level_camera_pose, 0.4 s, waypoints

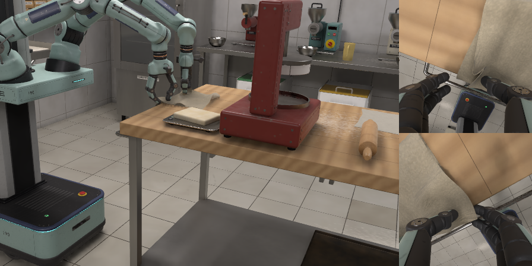R -143 483 1838, 7 100 4, -87 8 -49, 30, tips 0 -27 176, 15 26 178, -15 25 178. L -47 477 2034, 1 100 8, -2 8 -100, 68, tips 0 45 177, 15 -45 178, -15 -45 178. Camera 1384, 2 33 94, 100 -5 0
R464621709507600504413508451030t500500500i500500500m500500500 L488619759501600508498508400068t500500500i500500500m500500500

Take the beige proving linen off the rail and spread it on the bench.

R466621710496600498413496451022t500506500i500500499m500494500 L488619759500600509499509400067t500498500i500499500m500499500
